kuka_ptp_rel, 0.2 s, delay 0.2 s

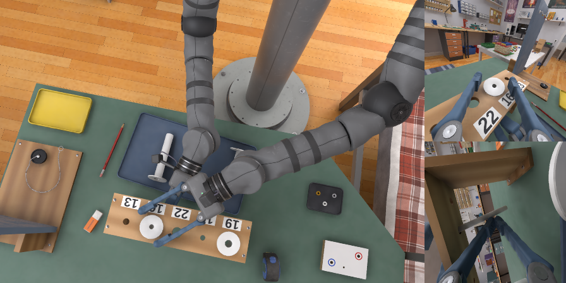R joints 7 6 -12 86 -45 -37 -16, 672 -277 73, 93 -28 -24, -23 7 -97, 0. L joints 53 -4 -77 58 -10 -10 -113, 667 -278 186, 60 -77 -20, -79 -61 0, 66. Camera 647 -154 979, -24 -3 -97, -16 99 1

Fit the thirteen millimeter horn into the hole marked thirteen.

R: GRIP(0.5)
L: PTP_REL {A1 -0.04, A2 -0.06, A3 0.04, A4 -0.10, A5 -0.11, A6 0.08, A7 -0.02}
L: GRIP(43.5)
